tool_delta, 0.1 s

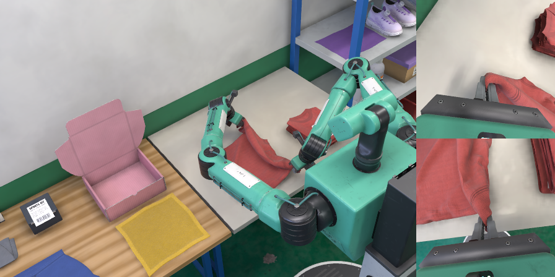R 230 1405 1270, -23 92 32, 81 -1 59, 8. L 15 1405 1574, 39 83 39, 70 0 -71, 3. Base. Camera 2243, -6 69 73, 100 9 0

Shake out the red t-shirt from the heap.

R496519510500499502501 L509503520501501499503 B500500500
